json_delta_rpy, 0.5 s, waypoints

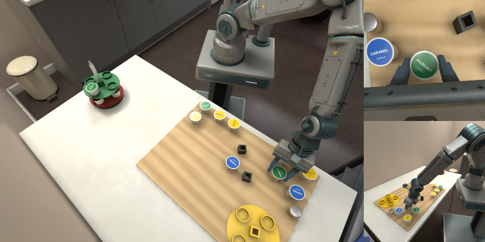R 565 261 48, 35 -14 -93, -38 -92 0, 49. Base. Camera 862 5 743, -52 -16 -84, -26 97 -3

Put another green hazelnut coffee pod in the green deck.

{"arm": {"position": {"x": -17.9, "y": -57.7, "z": 50.9}, "rotation": {"roll": 0.0, "pitch": 0.0, "yaw": -1.7}, "grip": 0.42}}
